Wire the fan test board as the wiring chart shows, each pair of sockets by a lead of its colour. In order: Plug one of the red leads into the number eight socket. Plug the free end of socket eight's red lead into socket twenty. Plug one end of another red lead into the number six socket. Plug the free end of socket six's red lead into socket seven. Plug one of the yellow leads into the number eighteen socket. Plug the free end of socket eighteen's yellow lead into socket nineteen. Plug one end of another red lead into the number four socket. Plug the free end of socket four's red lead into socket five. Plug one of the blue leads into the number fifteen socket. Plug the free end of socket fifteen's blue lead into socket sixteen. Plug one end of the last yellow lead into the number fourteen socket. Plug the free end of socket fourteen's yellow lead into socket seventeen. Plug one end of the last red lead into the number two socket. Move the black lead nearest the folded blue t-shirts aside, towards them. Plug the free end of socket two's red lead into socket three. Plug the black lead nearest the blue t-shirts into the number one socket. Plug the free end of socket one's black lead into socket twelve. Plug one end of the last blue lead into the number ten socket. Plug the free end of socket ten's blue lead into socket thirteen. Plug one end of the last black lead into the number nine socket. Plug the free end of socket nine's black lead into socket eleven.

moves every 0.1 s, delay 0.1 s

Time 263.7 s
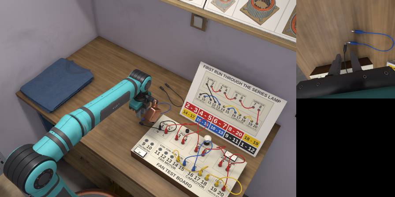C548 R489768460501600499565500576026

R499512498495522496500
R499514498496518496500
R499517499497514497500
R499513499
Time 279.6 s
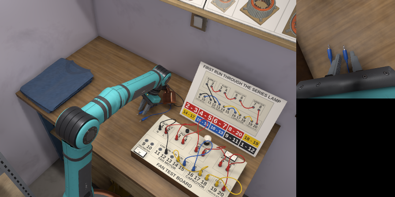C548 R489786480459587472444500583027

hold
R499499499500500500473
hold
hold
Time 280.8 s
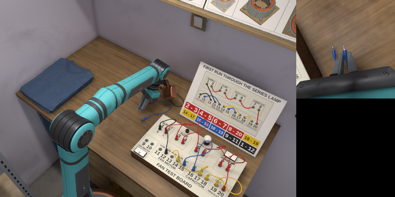C548 R489772479466591477444500583012

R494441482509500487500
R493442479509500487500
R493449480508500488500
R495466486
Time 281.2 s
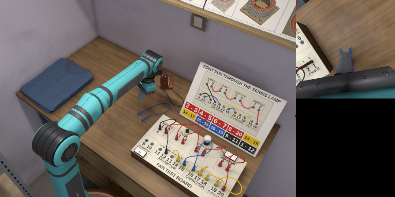C548 R487753473480597486444500583000

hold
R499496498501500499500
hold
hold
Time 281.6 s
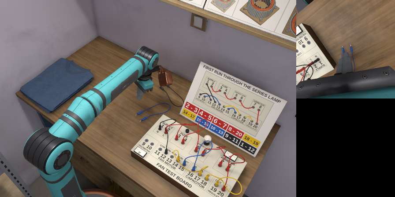C548 R487750472483598489444500583000

R499498499500500500526
R499493499
R499488499
R499489499
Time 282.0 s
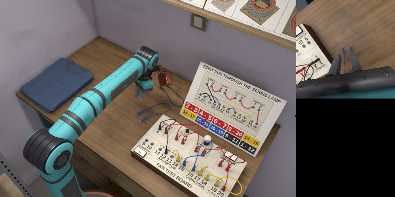C548 R487748472483598489444500583026

R499493499
hold
hold
R501507508497500504500
R502519515494501508500
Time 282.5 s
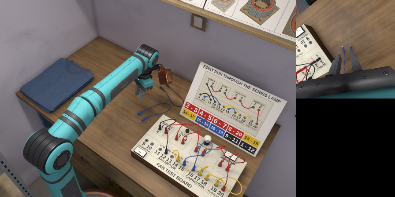C548 R487747472483598489444500583026

R502537518491501512500
R500550514490502514500
R499554508490502514500
R498552505491502513500
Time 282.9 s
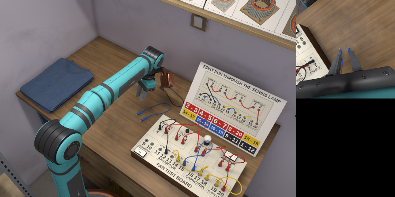C548 R487759477470593480445500584026

R499545504493501510500
R499537503496501507500
R499523502
R499511500
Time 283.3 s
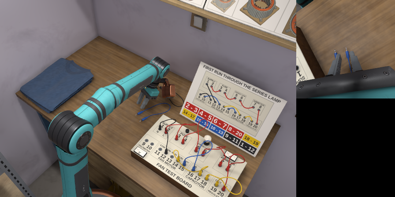C548 R487774479459587473446500584026

hold
R499500499500500500500
hold
hold
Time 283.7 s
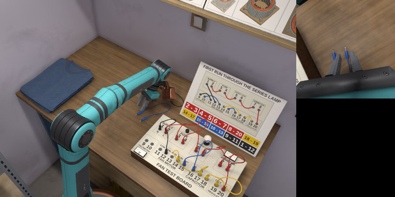C548 R487776479458587473446500584026

R499508499
R499516499
R499521499
R499520499
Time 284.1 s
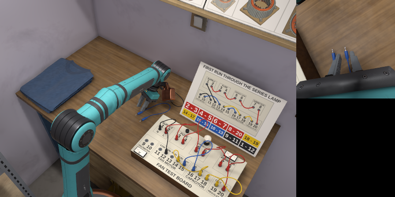C548 R487779479458587473446500584026

R499517499
R499514499500500500500
hold
hold
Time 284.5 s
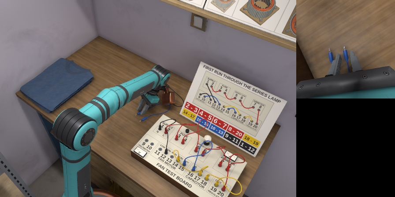C548 R487786479458587473446500584026

R499500499
R499499499500500500474
hold
hold
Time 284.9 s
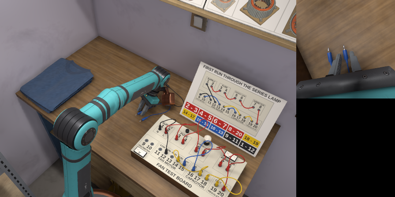C548 R487786479458587473446500584011

hold
R499497499
R499487499501500499500
R499476499502500498500
R500461498504500494500
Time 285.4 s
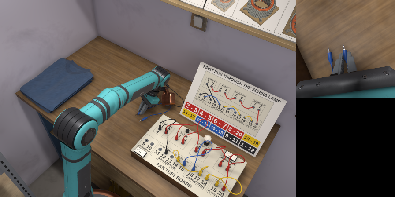C548 R487784479458587473446500584010

R499451496506500491500
R498442491508500488500
R497436485510500486500
R496433480510500484500
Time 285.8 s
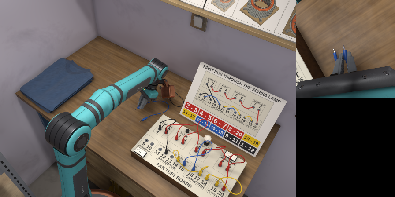C548 R487769477467592479446500584010

R495432477511500484500
R493432475510500484500
R493433473510500484500
R493437474510500485500
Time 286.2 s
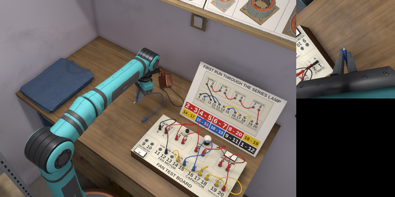C548 R486746470485598491446500584010

R494444477509500487500
R496461484506500491500
hold
hold
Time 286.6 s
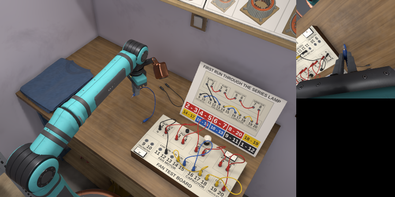C548 R484729463499600500446500584010

hold
hold
hold
hold
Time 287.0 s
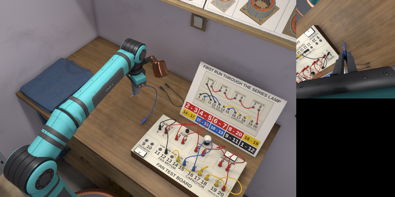C548 R484729463500600500446500584010

R500478499503501496500
R500456500505501493500
R498436499507502490500
R493432499507502488500
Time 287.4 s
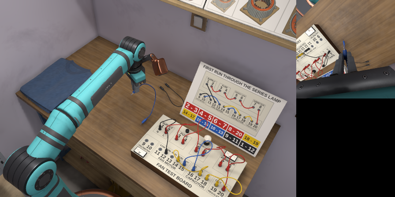C548 R484721463504600503447500585010

R477442496508503488500
R459458493508503487500
R443479490508502488500
R437498488508502488500
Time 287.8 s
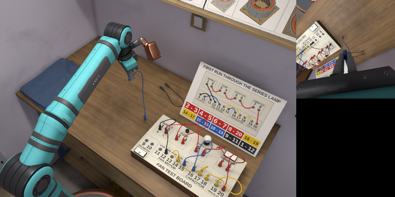C548 R476703462519598511450500587010

R442519487507502488500
R454536485507502489500
R475552483507502489500
R496560480507502490500
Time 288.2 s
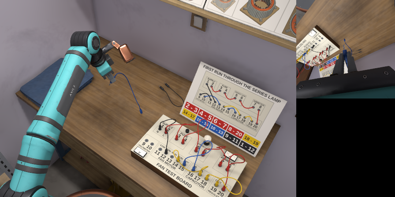C548 R459707459532593517452501588010

R515562477506503490500
R528559472506503490500
R537553467506503490500
R543547463506502489500
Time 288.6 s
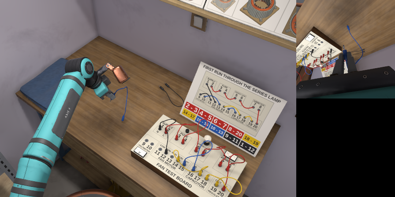C548 R461727452543588522455500589010

R546540459505502489500
R549535457505503488500
R550532457505503489500
R551531458505503489500
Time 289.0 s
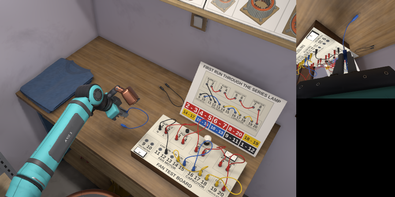C548 R477744438555579526457499590010

R550531461505503489500
R549531465504503489500
R544531475503503490500
R537530485502502492500
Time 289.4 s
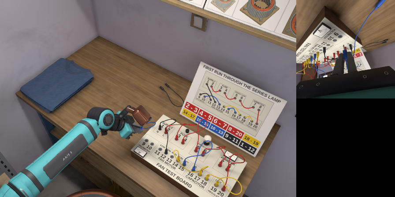C548 R493754425564571529460499591010

R529527495
R521522501
R514514502
hold
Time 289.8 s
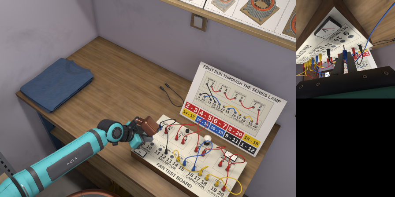C548 R502763423568567529461500592010

R503502500
hold
hold
hold
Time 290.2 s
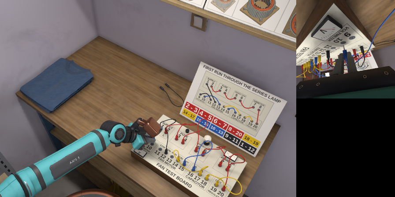C548 R504764423569567529461500592010

hold
R501500500
hold
hold
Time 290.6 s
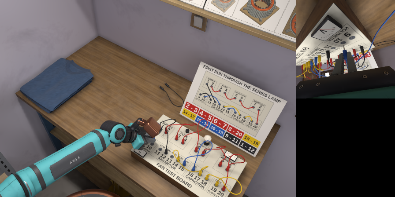C548 R504764423568567529461500592010

R501499500
hold
hold
hold
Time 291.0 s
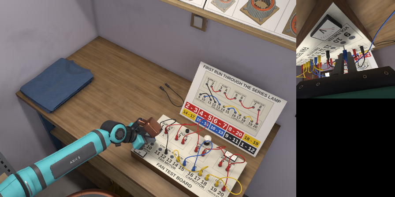C548 R504764424568567529461500592010

hold
hold
hold
hold
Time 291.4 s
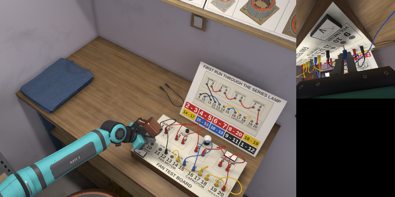C548 R504764424568567529461500592010

hold
R500500499501500500505
R501501500
R501503500
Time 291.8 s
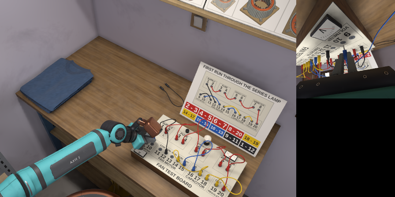C548 R504764424568567529461500592011

R501505500
R501507500
R500506499
R497504498
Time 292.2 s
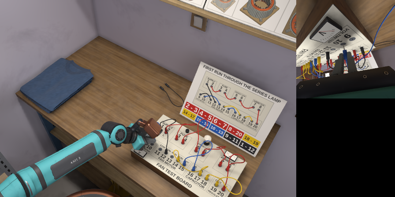C548 R504766424569567530461500592011

R495503497
R494501497
R494502497
R496505498
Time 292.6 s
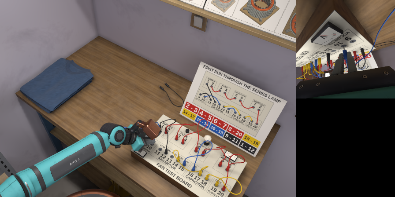C548 R503767423569566530461500592011

R498507499
R500509499
R500509500
R501508500
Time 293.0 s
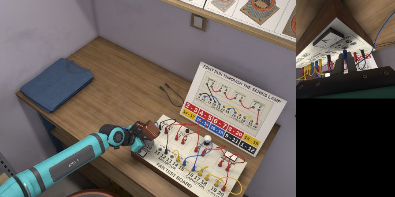C548 R502768423569566530461500592011

R501510500
hold
R501507500
hold
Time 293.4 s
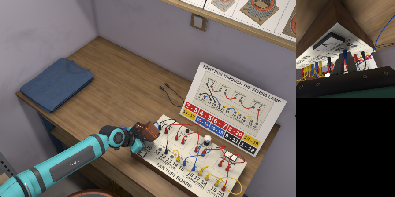C548 R502770423569566530461499592011

hold
R501500500500500500500
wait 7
R501500500500500500510
R501500500500500500509
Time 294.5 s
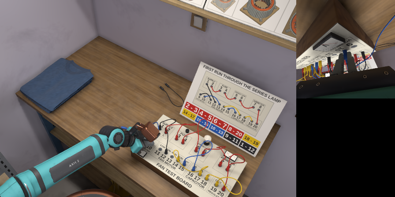C548 R502770423569565530461499592021

R500499499
R496492498499500501500
R492482497499501502500
R489469497497502506500
